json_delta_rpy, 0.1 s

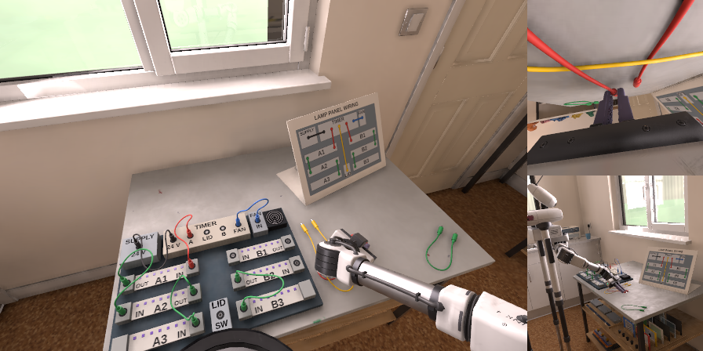R 519 -407 24, 30 -75 -59, 93 37 0, 10. Base. Camera 249 -23 656, 70 -20 -69, -28 -96 0

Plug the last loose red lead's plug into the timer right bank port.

{"arm": {"position": {"x": 1.7, "y": -6.6, "z": 9.0}, "rotation": {"roll": 1.7, "pitch": 0.6, "yaw": -0.9}, "grip": 0.00}}
